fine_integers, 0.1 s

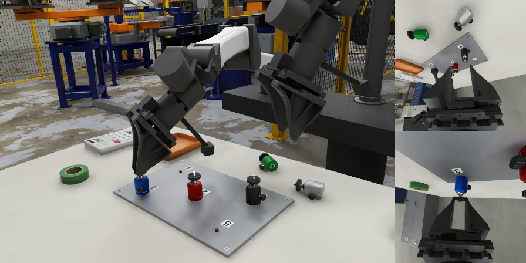R 698 -80 61, 79 -18 -59, 24 97 2, 24. L 483 108 132, 45 -21 -87, 41 91 -1, 44. Camera 973 473 354, -57 -75 -34, -78 62 -5
69753,-8047,6092,2725,21895,-1154,2361,48336,10829,13248,5470,25771,-1530,4375

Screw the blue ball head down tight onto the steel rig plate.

69766,-8034,6075,2021,22026,-1029,4619,48306,10809,13270,5468,25781,-1523,4373
